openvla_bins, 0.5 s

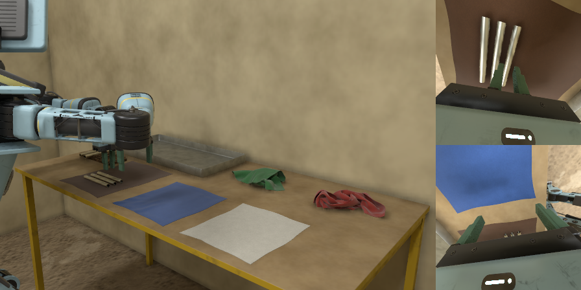R -288 65 1443, -1 97 26, -65 19 -73, 110. L -436 85 1650, -1 97 25, 65 -19 74, 21. Base. Camera 1366, 1 -97 -26

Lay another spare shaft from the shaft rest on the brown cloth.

125 129 132 130 128 130 255 126 121 139 128 119 126 48 128 128 128
